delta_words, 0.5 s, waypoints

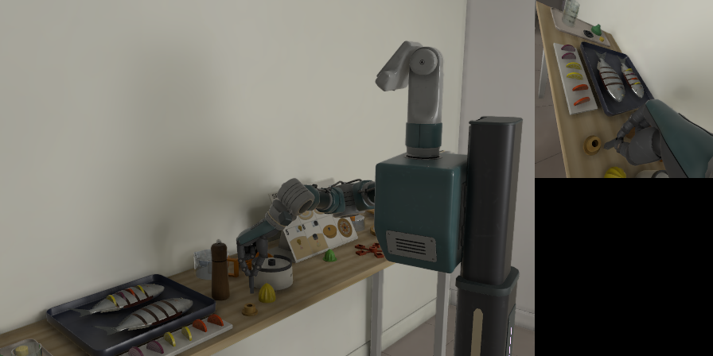R -50 502 1242, -5 100 1, -99 -5 9, 0, tips 16 39 124, 18 55 125, 6 45 63, -10 42 56, -22 42 51. Base. Camera 608, 0 21 98, 100 2 0

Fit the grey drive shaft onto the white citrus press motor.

R right 35 up 39 away 108 ccw 6t503515495i502485493m500500500r500501499l501499501
